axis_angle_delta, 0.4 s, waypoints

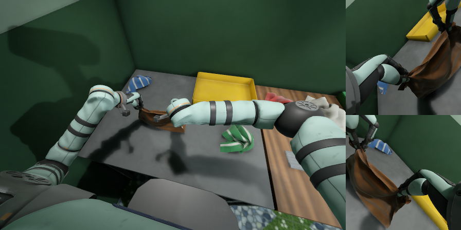R 454 115 919, 11 13 -98, 97 21 14, 0, tips 12 34 106, 17 43 106, 2 41 106. L 454 278 915, 11 -13 -98, -97 21 -14, 0, tips 12 -34 105, 18 -43 106, 3 -41 104. Base. Head 14 49. Camera 120 21 1382, 56 16 -81, 25 -97 -2

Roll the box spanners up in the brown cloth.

right position: 1.1 -0.1 0.9; rotation: -0.07 -0.72 -0.69 0.1; gripper: 0.0; thumb: 0.3 2.3 -0.8; index: -0.1 -1.6 -0.7; middle: 0.1 -0.6 -0.3
left position: 1.1 -0.1 0.8; gripper: 0.1; thumb: 0.6 -3.5 -2.0; index: -0.3 2.5 -1.3; middle: 0.1 0.9 -0.6
base: 0.0 0.0 0.0
head: -0.1 0.0
